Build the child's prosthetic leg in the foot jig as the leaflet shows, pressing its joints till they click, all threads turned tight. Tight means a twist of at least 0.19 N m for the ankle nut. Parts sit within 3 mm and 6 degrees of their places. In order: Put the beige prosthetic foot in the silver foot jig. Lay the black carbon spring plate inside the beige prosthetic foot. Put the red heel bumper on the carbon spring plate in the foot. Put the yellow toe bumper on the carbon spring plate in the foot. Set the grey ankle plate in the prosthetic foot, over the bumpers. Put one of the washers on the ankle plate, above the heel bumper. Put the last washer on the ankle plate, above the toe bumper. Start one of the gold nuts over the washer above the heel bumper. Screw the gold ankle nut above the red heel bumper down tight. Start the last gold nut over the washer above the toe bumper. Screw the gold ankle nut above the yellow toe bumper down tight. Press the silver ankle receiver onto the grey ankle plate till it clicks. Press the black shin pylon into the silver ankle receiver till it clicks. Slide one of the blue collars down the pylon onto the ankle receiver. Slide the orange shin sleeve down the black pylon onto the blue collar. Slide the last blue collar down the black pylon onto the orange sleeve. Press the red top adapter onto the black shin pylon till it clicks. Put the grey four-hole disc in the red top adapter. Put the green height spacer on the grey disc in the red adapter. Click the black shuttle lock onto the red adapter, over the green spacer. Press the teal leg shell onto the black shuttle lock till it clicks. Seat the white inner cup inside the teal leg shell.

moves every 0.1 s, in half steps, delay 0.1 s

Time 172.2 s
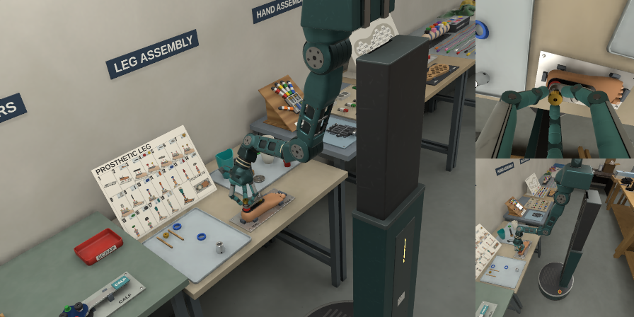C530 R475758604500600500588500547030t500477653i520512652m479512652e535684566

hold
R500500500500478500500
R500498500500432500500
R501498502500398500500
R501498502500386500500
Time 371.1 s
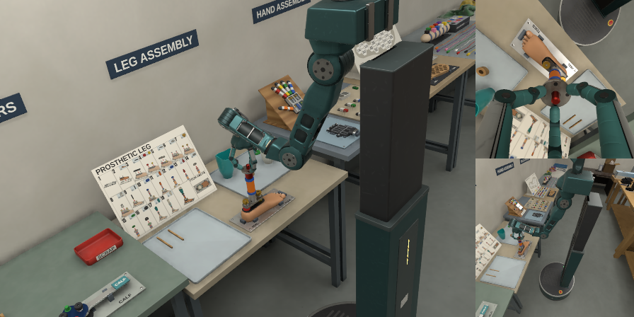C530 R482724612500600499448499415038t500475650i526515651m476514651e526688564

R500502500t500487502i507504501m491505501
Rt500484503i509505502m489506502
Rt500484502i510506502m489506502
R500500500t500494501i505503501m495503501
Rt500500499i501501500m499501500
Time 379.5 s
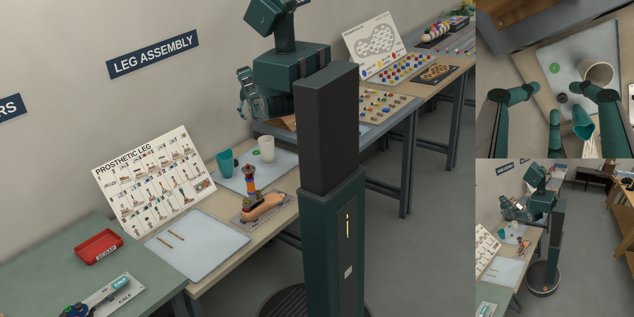C530 R489732739500600499490499400056t500464653i531518653m468518652e500689659

R500540500e500540500
R500538500e500540500
R500540500e500540500
R500538500e500540500
R500540500e500540500
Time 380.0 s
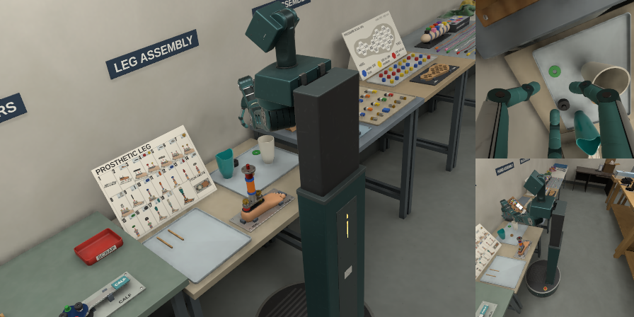C530 R489743740500600499490499400056t500464653i531518653m468518652e500700659

R500540500e500540500
R500540500e500540500
R500538500e500540500
R500536500e500540500
R500530500e498538501
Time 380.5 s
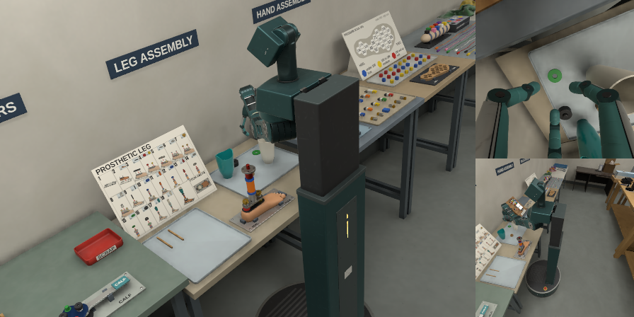C530 R489754740500600499490499400056t500464653i531518653m468518652e500711659

R499522498e498530501
R499514498e500518500
hold
hold
hold
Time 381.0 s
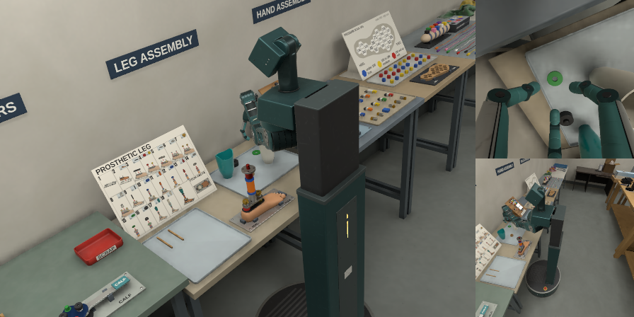C530 R489758739500600500490499400056t500464653i531518653m468518652e500715659

hold
hold
R502514499
R502528499
R504544499
R504552499
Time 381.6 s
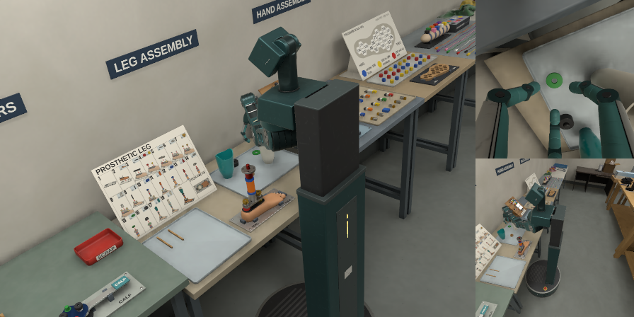C530 R489764739500600499490499400056t500464653i531518653m468518652e501717658

R503544498502500499500
R502526499
R500510500
hold
hold
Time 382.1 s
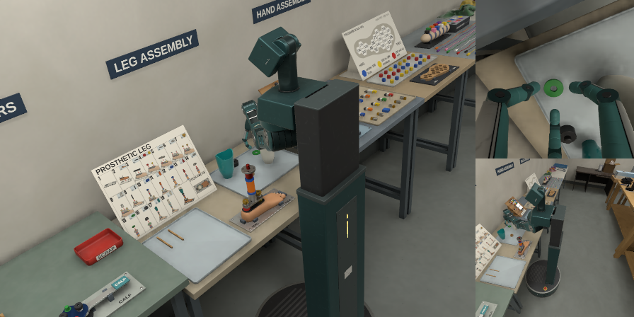C530 R490770739500600500490500400056t500464653i531518653m468518652e501720657

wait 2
R496514498
R493526498
R492532499
R494530499
R497526500
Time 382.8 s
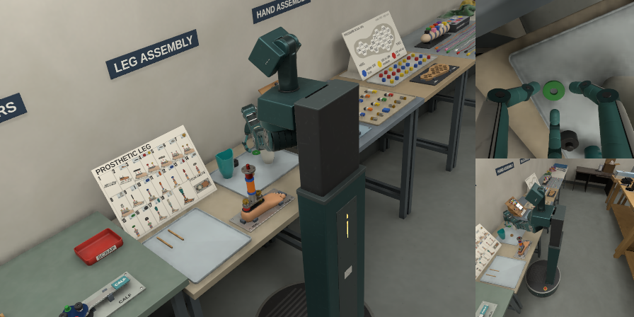C530 R488776739500600500490500400056t500464653i531518653m468518652e500720657

R499520498
R500510500
hold
hold
Rt500503500i498499500m502499500
Rt500509500i493496500m507496500
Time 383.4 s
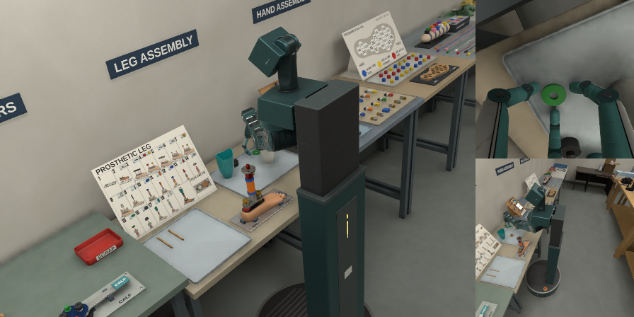C530 R488779739500600500490500400055t500464653i531518652m469518652e500720657

Rt500512500i490494500m510494500
Rt500512500i489494500m510494500
Rt500512500i489494500m510494500
Rt500504498i495497498m505497498
Rt500505497i493496496m507496496
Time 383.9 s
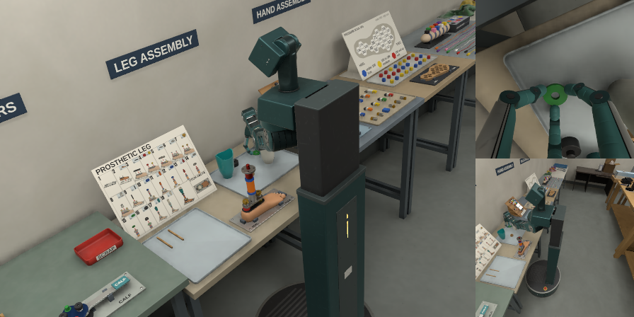C530 R488779739500600500490500400035t500476654i523513654m477513654e500720657

hold
hold
Rt500504499i493496498m506496498
Rt500504499i493496498m507496498
Rt500505498i492495497m508495497
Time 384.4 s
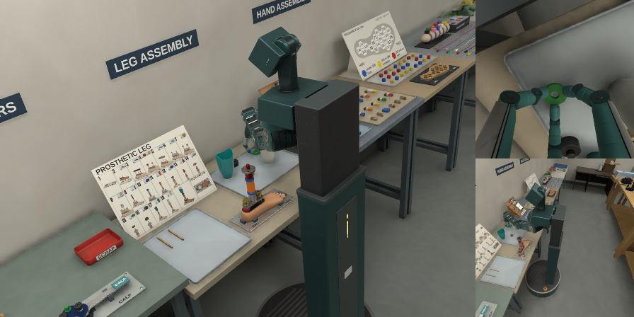C530 R488778739500600500490500400028t500480651i520512651m479512651e500720657

Ri491495496m510494496
Rt500506497i489494495
Rt500507497i488493495m512493495
Rt500508496i487493494m513493494
Rt500509496i486492493m514492493
Rt500510496i485491493m515491493
Rt500511495i484491492m516491492
Ri483490492m517490492
Rt500512495i482490491m518490491
Rt500513494i481489490m519489490
Rt500514493i480488489m520488489
hold
Rt500515492i478487487m522487487
Rt500516492i477487487m523487487
Rt500517491i476486486m524486486
hold
R500504500
R500492500
R500478500
R500470500
R499472498
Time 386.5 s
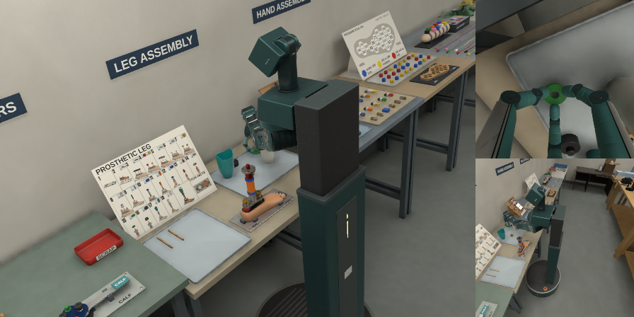C530 R488775739500600500490500400027t500480651i520511652m480512652e500720657

R499484498
R500494500
hold
hold
hold
R500492500e501492502
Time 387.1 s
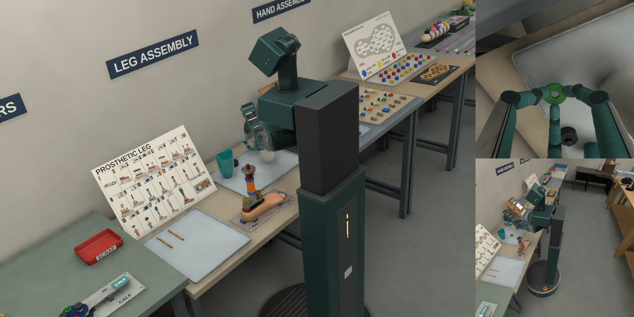C530 R488772739500600500490500400027t500480651i520511652m480512652e500720657

R500480500e501478502
R500464500e500464500
R499454498e500456500
R499446498e501454502
R500448500e501454502
